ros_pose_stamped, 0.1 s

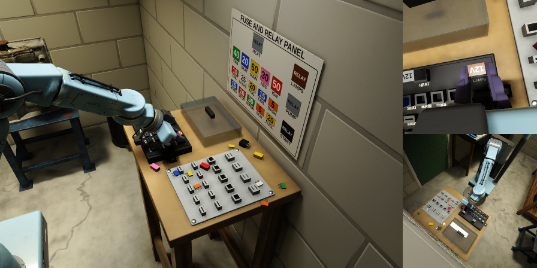R 651 151 907, 71 1 -71, 1 -100 0, 21. Base. Camera 425 -567 1509, 31 71 -63, 92 -40 0
pose: {position: {x: 0.6506, y: 0.1512, z: 0.9072}, orientation: {x: -0.924, y: -0.006, z: -0.383, w: 0.001}}
gripper: {position: 0.0214}
base: {forward: 0.0000, left: 0.0000, turn_left: 0.000}

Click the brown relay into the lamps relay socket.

pose: {position: {x: 0.6505, y: 0.1513, z: 0.9062}, orientation: {x: -0.924, y: -0.007, z: -0.382, w: 0.001}}
gripper: {position: 0.0317}
base: {forward: 0.0002, left: 0.0000, turn_left: 0.000}
